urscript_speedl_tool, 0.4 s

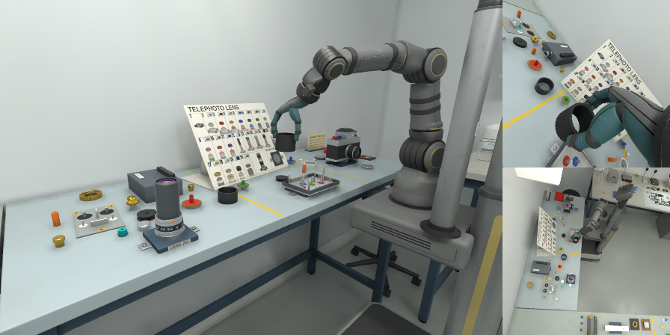R 100 120 762, 0 100 0, -77 0 64, 54, tips 13 6 104, 20 72 105, 6 72 105. Base. Camera 314, 0 27 96, 100 -2 0

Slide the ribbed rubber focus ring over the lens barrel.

speedl(in_tool([-0.004, -0.001, -0.001, 0.00, 0.00, 0.00]), a=5)
rq_move(93)
set_thumb([0.000, 0.000, 0.000])
set_index([0.000, 0.000, 0.000])
set_middle([0.000, 0.000, 0.000])
set_base([0.000, 0.042, 0.000])
